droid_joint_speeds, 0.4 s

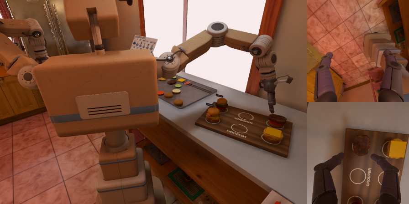R joints 133 56 73 84 53 17 -21, -64 -780 112, -23 -26 -94, -74 67 -1, 67, tips 0 -42 146, 0 41 147. L joints -23 136 37 115 -73 38 -125, 330 369 210, 0 0 -100, 0 -100 0, 126, tips 0 75 146, 0 -74 147. Torso joints 481. Base. Camera -713 -129 572, 87 -9 -49, -13 -99 -5

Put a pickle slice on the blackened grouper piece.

[-0.32, -0.73, 0.30, 0.69, -0.02, -0.05, -0.08, 0.47, 0.000, 0.000, 0.000, 0.000, 0.000, 0.000, 0.00, -0.01, 0.00, 0.02, 0.00, -0.01, 0.01, 0.00, 0.000, 0.000, 0.000, 0.000, 0.000, 0.000, 0.003, 0.000, 0.000, 0.000]
